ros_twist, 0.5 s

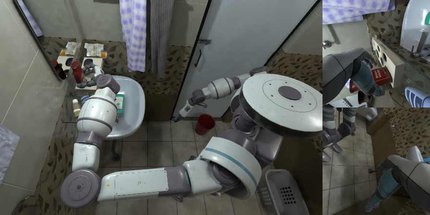R 376 -265 767, 33 -15 -93, 2 99 -15, 119, tips 21 -14 152, 30 130 154, 6 130 155. L 840 197 1237, 76 46 -45, -52 85 0, 86, tips 21 -5 153, 30 -111 155, 6 -111 155. Base. Camera 161 502 2008, 26 -48 -84, -78 -61 11

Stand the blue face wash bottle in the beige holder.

right_twist: {linear: {x: 0.000, y: 0.000, z: 0.000}, angular: {x: 0.00, y: 0.00, z: 0.00}}
right_gripper: {position: 0.119}
right_thumb: {thumb_x: 0.000, thumb_y: 0.000, thumb_z: 0.000}
right_index: {index_x: 0.000, index_y: 0.000, index_z: 0.000}
right_middle: {middle_x: 0.000, middle_y: 0.000, middle_z: 0.000}
left_twist: {linear: {x: -0.081, y: -0.049, z: 0.048}, angular: {x: 0.00, y: 0.02, z: -0.01}}
left_gripper: {position: 0.086}
left_thumb: {thumb_x: 0.000, thumb_y: 0.000, thumb_z: 0.000}
left_index: {index_x: 0.000, index_y: 0.000, index_z: 0.000}
left_middle: {middle_x: 0.000, middle_y: 0.000, middle_z: 0.000}
cmd_vel: {linear: {x: 0.000, y: 0.000}, angular: {z: 0.000}}
